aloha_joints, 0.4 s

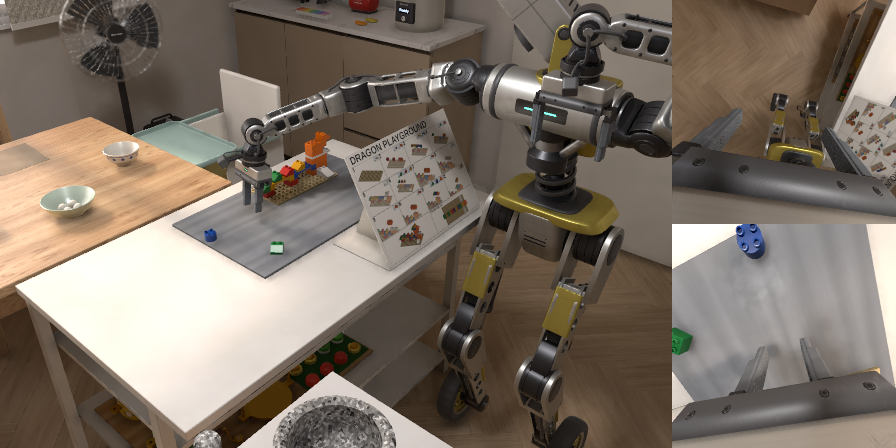R joints 40 72 -48 47 -92 69 -22, 388 -658 57, 13 -1 -99, -15 -99 -1, 44. L joints 144 42 -103 112 135 -98 69, 308 147 446, 0 0 -100, 0 -100 0, 110. Torso joints 409. Base. Camera 1360 556 924, -63 -58 -52, -67 74 -1
[2.509, 0.727, -1.794, 1.950, 2.363, -1.711, 1.200, 1.00, 0.696, 1.252, -0.844, 0.812, -1.605, 1.197, -0.392, 0.40, 0.409, 0.000, 0.000, 0.000]

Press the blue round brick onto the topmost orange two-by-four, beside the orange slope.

[2.509, 0.727, -1.794, 1.950, 2.363, -1.711, 1.200, 1.00, 0.711, 1.232, -0.849, 0.797, -1.625, 1.190, -0.417, 0.40, 0.409, 0.000, 0.000, 0.000]
